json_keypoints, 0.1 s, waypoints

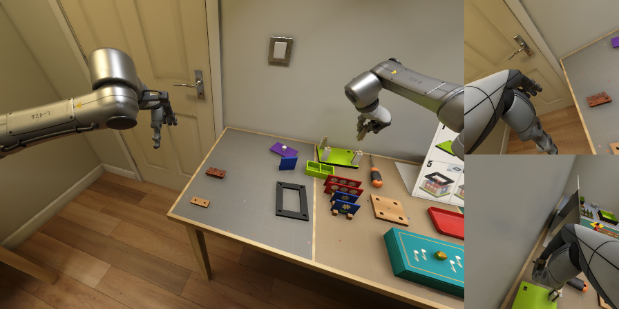R 807 -484 148, 35 -8 -93, -22 -98 0, 7, tips 16 34 134, 17 64 136, 7 49 68, -11 46 60. L 604 241 238, 0 0 -100, -100 0 0, 104, tips 9 10 133, 25 -112 135, 7 -113 135, -11 -113 131. Camera 141 6 564, 75 5 -66, 7 -100 0
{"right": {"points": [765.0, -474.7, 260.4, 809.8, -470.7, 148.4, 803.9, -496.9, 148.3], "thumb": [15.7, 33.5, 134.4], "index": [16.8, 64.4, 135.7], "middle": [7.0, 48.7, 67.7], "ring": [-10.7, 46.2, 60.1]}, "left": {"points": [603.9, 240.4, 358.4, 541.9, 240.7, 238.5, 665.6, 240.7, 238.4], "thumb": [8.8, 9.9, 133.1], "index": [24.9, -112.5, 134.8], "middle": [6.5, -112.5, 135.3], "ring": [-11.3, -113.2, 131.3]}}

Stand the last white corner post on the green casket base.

{"right": {"points": [778.9, -470.9, 232.5, 824.9, -471.2, 121.2, 820.5, -490.7, 121.2], "thumb": [16.7, 43.0, 131.4], "index": [18.8, 55.9, 132.7], "middle": [7.0, 48.7, 67.6], "ring": [-10.6, 46.3, 60.0]}, "left": {"points": [603.6, 240.1, 358.7, 541.6, 240.4, 238.8, 665.3, 240.3, 238.6]}}
